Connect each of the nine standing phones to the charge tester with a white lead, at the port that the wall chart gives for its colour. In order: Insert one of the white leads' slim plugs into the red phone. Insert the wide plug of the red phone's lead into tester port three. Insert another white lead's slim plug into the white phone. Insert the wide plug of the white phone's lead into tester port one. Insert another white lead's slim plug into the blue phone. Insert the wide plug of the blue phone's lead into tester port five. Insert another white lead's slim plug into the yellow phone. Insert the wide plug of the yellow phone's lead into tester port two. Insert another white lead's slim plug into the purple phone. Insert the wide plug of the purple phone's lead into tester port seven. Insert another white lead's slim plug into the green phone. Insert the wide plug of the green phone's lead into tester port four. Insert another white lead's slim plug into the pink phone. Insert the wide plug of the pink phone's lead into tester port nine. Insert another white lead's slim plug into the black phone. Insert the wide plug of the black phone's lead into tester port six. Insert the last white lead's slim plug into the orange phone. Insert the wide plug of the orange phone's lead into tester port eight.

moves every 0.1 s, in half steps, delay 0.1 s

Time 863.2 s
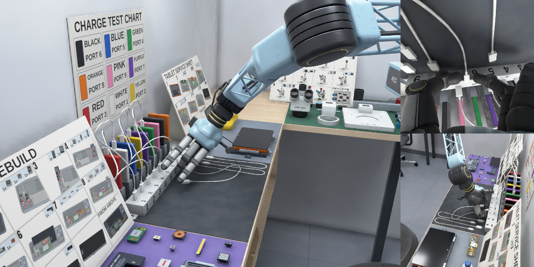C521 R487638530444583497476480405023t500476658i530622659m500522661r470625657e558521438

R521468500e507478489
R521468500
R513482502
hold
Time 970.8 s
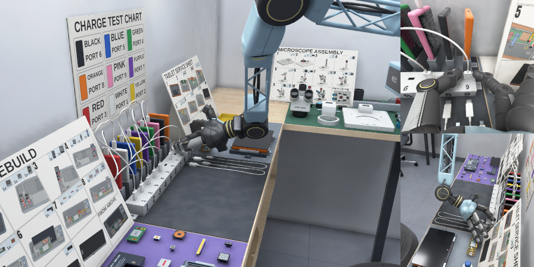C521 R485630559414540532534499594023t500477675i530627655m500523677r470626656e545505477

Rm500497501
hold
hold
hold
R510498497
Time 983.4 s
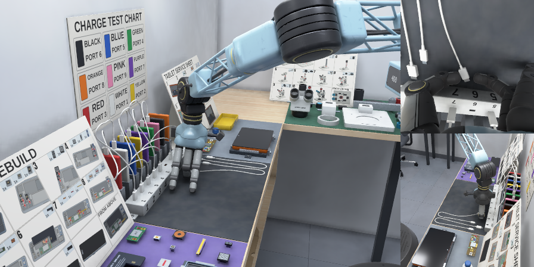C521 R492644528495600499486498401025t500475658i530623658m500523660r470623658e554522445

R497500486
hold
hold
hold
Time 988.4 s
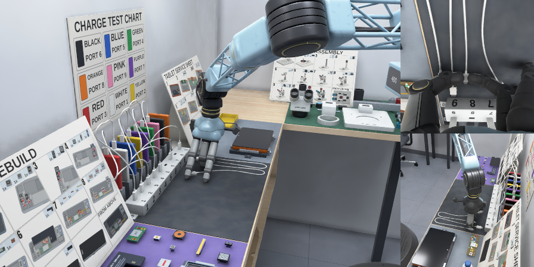C521 R506644546495600500473498404006t500482658i530619662m500510660r470618663e550520453

Ri500492506r500496503
Rr500497502
Rr500495503
hold
Rt500505498i500492505m500494497r500494504
R501500502i500492505m500493497r500492505
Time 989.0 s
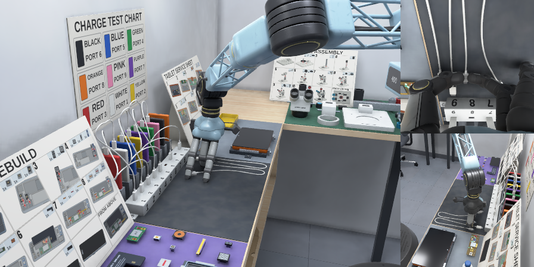C521 R506644546494600499472497404005t500482658i530616664m500510660r470612667e550520454

R501496502
R501490502t500506497i500492505m500492495r500492505
R501488502i500492505r500492505
R501484502i500492505r500492505
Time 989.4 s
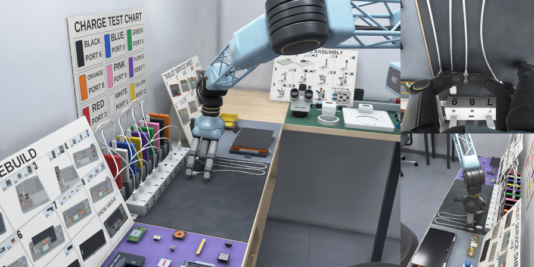C521 R506643546494600499472497404004t500482658i530610668m500510660r470606670e550519453

R500480500i500492505r500494503
R500478500i500492504
R500478500i500493504e503496494
R500482500i500495502r500497501e503496494
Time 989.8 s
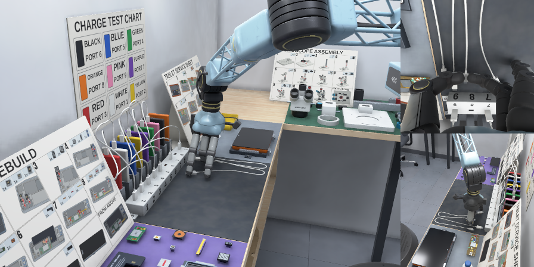C521 R506639546494600500473498404004t500482658i530601674m500510660r470598675e551516452

hold
Ri500497501r500497501
hold
hold
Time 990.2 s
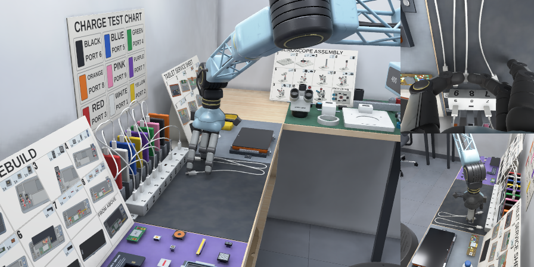C521 R506637546494600500473498404004t500482658i530595676m500510660r470595676e551516452

hold
R488486486500502509500
R474474471499502519500
R466474460499502519500
R461486460500502516500
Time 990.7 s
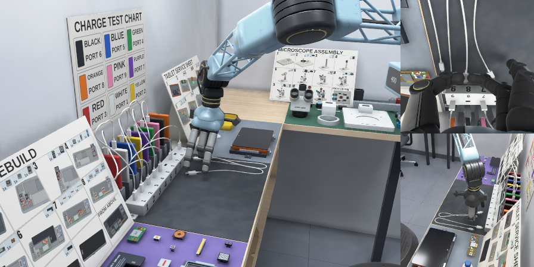C521 R503634543488599500472496404004t500482658i530594676m500510660r470594676e553512449

R456496463498502522500
R462500469497500531500e511490482
R472502479497500536500e509498483
R480502488498500538500e504506491
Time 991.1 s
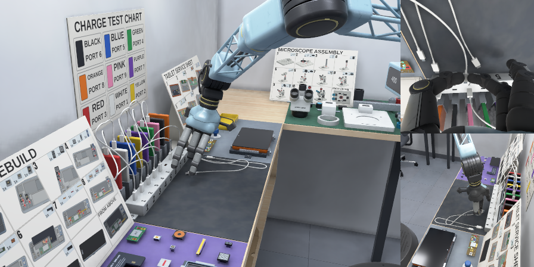C521 R495632535472596499472490405004t500482658i530594676m500510660r470594676e555509445

R486502496498500538500e503516489
R491504505497500536500
R496504521498500524500
R498504538
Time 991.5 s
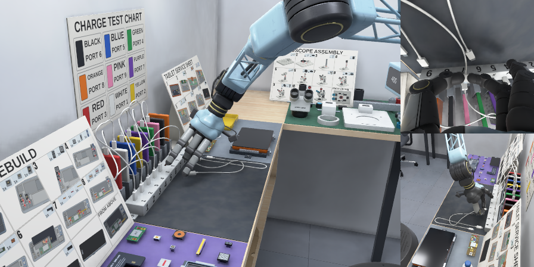C521 R490633533448585497475482405004t500482658i530594676m500510660r470594676e556511443

R500504541
R502504531501500502500
R502516515
R500528504e497528502
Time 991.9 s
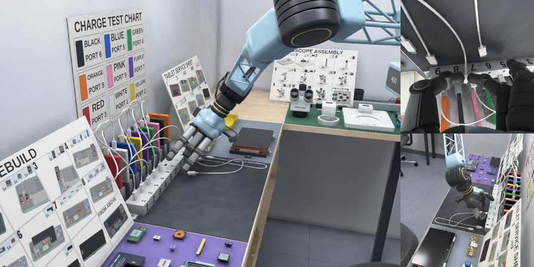C521 R490633541444583497476480405004t500482658i530594676m500510660r470594676e553514448

R501522502
R500508500
hold
hold
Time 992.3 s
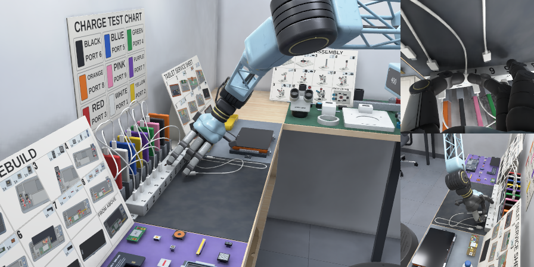C521 R490637541444583497476481405004t500482658i530594676m500510660r470594676e552518449

hold
R498500501
R497502499
R497504499
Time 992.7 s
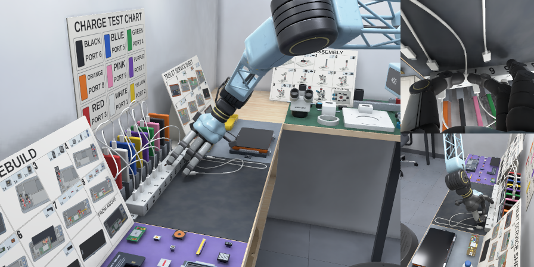C521 R490637541444583497476481405004t500482658i530594676m500510660r470594676e552518449

hold
hold
R498500501
hold
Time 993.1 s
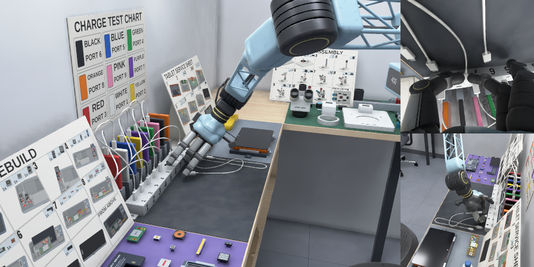C521 R490638541444583498476481405005t500482658i530594676m500510660r470594676e552518449

hold
Rt500503499m500496498
Rt500499500m500499500
Rm500501500
R501500502
R507494501t500498500m500502500
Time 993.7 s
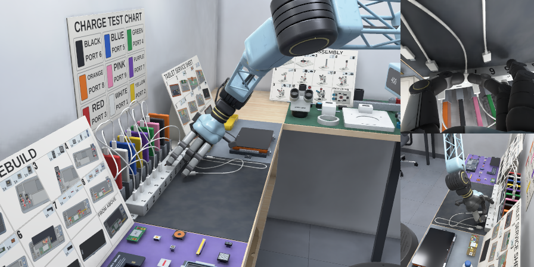C521 R490638541444583498476481405005t500482658i530594676m500510660r470594676e552518449

R513484502t500498500m500502500
R519470501t500495500i500507497m500507500r500507497
R523464501t500493500i500518490m500510500r500518490
R518476499i500520489m500509500r500520489
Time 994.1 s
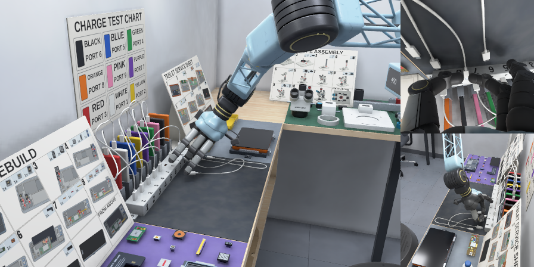C521 R492634542444583498476481405010t500480658i530595676m500513660r470595676e553515448

R506492499t500498500i500518488r500519488
Ri500514490r500514490
Ri500510492r500509492
hold
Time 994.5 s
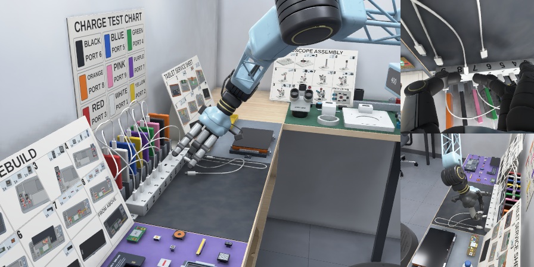C521 R494631542444583498476481405023t500475658i530618663m500522660r470619662e553513448

Rr500503497
Ri500501499r500503497
Ri500501499r500503497
Rr500505496
Rt500492508i500502498m500508507
Rt500474518m500529518r500505496
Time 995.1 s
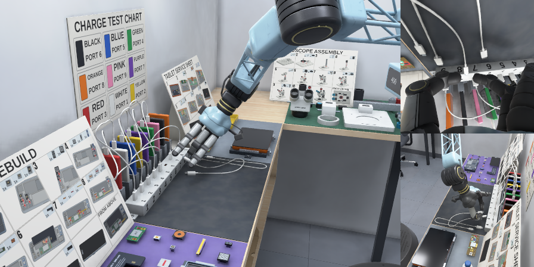C521 R494631541444583497476481405023t500476658i530623659m500522660r470619662e553513448

Rt500448520m500547519r500504496
Rt500445512m500554511
Rt500455501
Rt500474496m500525497
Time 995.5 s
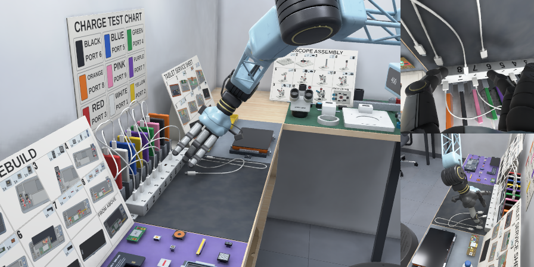C521 R494631541444583497476481405109t500434680i530623659m500566681r470624658e553513448

Rt500487497
hold
Rt500500499i500502498m500499500
Rt500505500m500494500
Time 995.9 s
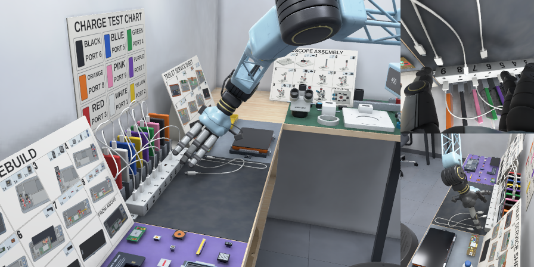C521 R494631541444583497476481405152t500408676i530623659m500590678r470625657e553513448

R499498503497498499500t500508500m500491500e496504505
Rt500510500m500490500
R500500504497498499500t500510499m500490499
R502500503498498501500t500509499m500489499
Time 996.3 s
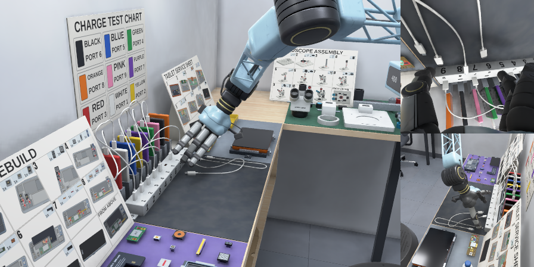C521 R494631542444583496476480405142t500416677i530622659m500581679r470625657e553513448

R499498503497498502500t500507499m500489499
R501498502496498500500t500506500m500489500
R502500503497496499500t500507500m500489500
Rt500507500m500489501
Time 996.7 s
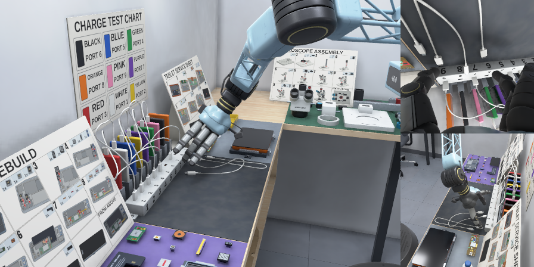C521 R495631542444583493478477405119t500425676i530622659m500567678r470625657e552513451

R498498501498498501500t500508500m500489501
R498498501497498502500t500508499m500489500
R499498503496498500500t500509500m500488500
R500500504497498499500t500509500m500489500
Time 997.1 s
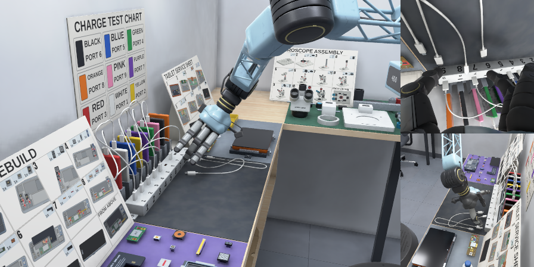C521 R494631542444582491480476405098t500433676i530622659m500554678r470625657e551513452

R501500502498498501500t500510500m500489500
R501500502498498501500t500510500m500489500
R501498502497498499500t500510500m500488500
R501498502497496499500t500509500m500488500
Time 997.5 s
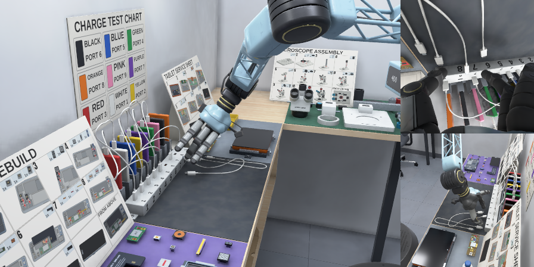C521 R494631543444582489481474405075t500443676i530622659m500541678r470625657e550513454

R501498502t500510500m500488500
R502500503498498501500t500511500m500488500
R499498503496498500500t500512500m500489500
R499498503496498500500t500512500m500494500
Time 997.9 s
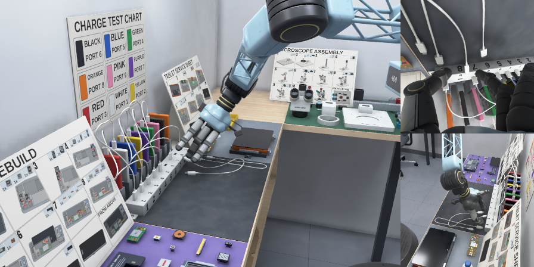C521 R495630543444582486483473405050t500454676i530622659m500527678r470625657e550512456

Rt500512500m500496500
R501500502498498501500t500512500
R501500502497496499500t500513500
Rt500502499m500496498
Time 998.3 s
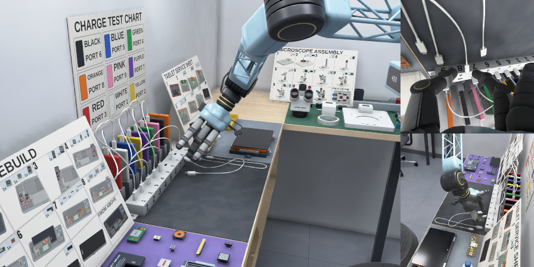C521 R495630544444581484485471406030t500467676i530622659m500520678r470625657e549512459

Rt500508497i500499500m500485494r500495504
Rt500502500i500503498m500501500r500500501
Rt500504501m500504502
R501500502498500501500t500502501m500508503
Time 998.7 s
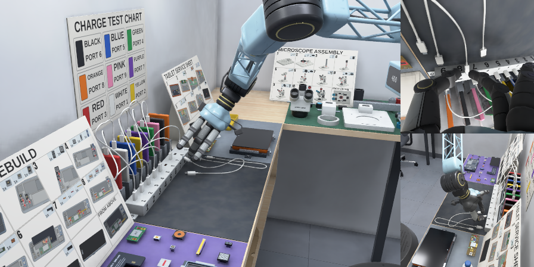C521 R495630544445581483486470406013t500475675i530619662m500512675r470622659e548512460

R502500503494496501500t500502499i500503497m500498499
R501504506489490501500t500502500i500502498m500501500
R499506507485486502500i500502498
R501506506485486502500i500504496
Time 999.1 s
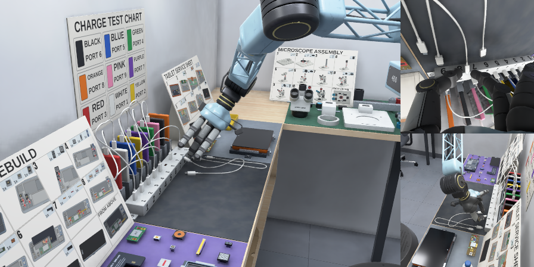C521 R495631544445580478489466407017t500477675i530622659m500517677r470624657e547513464

R499504507485486502500
R501504506485486502500e486518556
R499506507483486503500
R500506504484486500500
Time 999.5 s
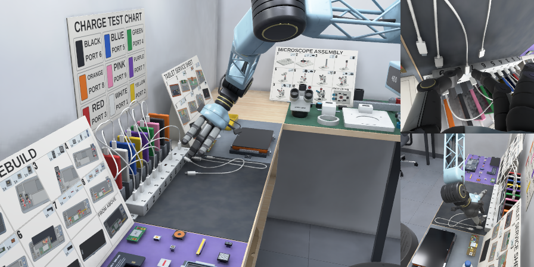C521 R495632545447576463499456410018t500478676i530622659m500519678r470624657e544515475

R500504504484486500500
R501504506485486502500
R499506507485486502500
R499506507485488502500
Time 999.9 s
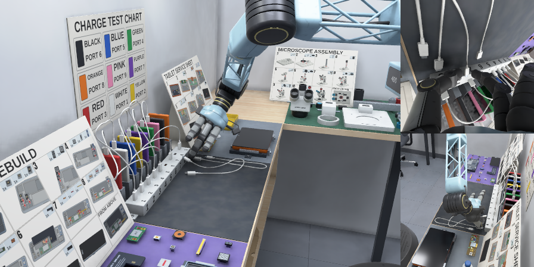C521 R495633546451571450508446416018t500478676i530622659m500519678r470624657e541518486

R500504504489492501500
R501500502
hold
hold
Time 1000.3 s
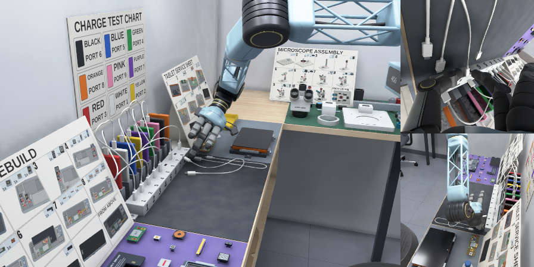C521 R495633547453567442514440421018t500478676i530622659m500519678r470624657e541521494

hold
Rt500505500
hold
Rt500505500
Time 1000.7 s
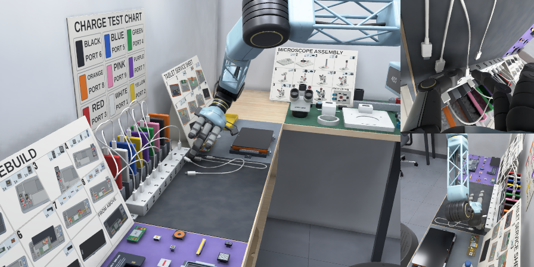C521 R495633547453567442514440421016t500480676i530622659m500519678r470624657e541521494

hold
hold
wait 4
R496504498500510500500
R495510496498518501500e501500486
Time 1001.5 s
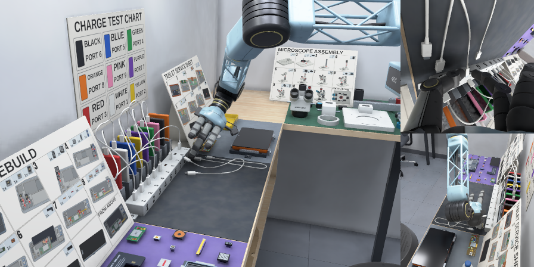C521 R495633547453567442514440421013t500483676i530622659m500519678r470624657e541521494

R493512492498514501500
R492514491
R490510490
R492510491
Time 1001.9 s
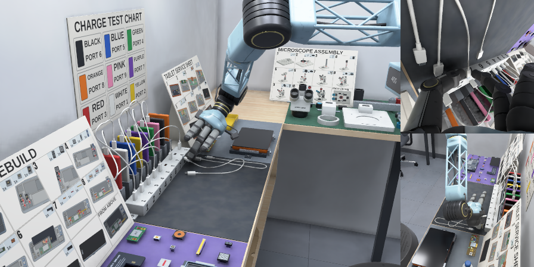C521 R493636545448566445507440421013t500483676i530622659m500519678r470624657e541521491

R494506494
R495504496
hold
hold
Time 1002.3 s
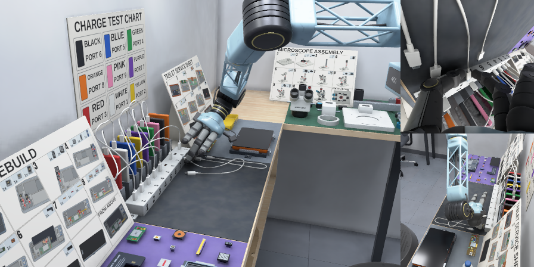C521 R492637544448566445507440421013t500483676i530622659m500519678r470624657e541522491

hold
hold
hold
Rt500503500i500502498m500497500
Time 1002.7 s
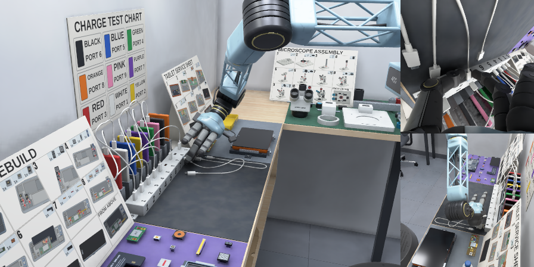C521 R492637544448566445507440421013t500483676i530622659m500519678r470624657e541522491

Rt500505500m500495500
hold
Rt500504498m500493497
Rt500512494i500499500m500478490r500494505
